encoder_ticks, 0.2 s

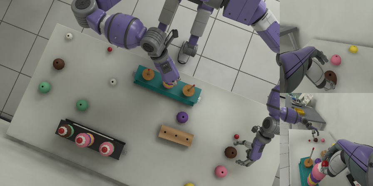R joints 127 33 -74 119 85 -71 47, 427 46 1066, -12 13 -98, 71 71 1, 17, tips 15 30 124, 24 62 125, 7 62 125, -10 43 56. L joints 72 68 -52 68 96 -29 26, 607 466 813, 28 -50 -82, -87 -50 0, 65, tips 15 -7 125, 24 -87 125, 6 -88 125, -10 -40 66. Torso joints 374. Base. Camera 695 16 2256, -12 -5 -99, -37 93 0
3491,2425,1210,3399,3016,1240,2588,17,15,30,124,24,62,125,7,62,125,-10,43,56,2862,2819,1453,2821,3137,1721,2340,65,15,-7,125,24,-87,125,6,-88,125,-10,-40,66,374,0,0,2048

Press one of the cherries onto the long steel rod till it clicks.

3492,2424,1212,3399,3017,1238,2588,2,16,39,122,23,56,124,6,58,123,-10,43,56,2862,2819,1453,2821,3137,1721,2340,66,15,-7,125,24,-87,125,6,-88,125,-10,-40,66,374,0,0,2048
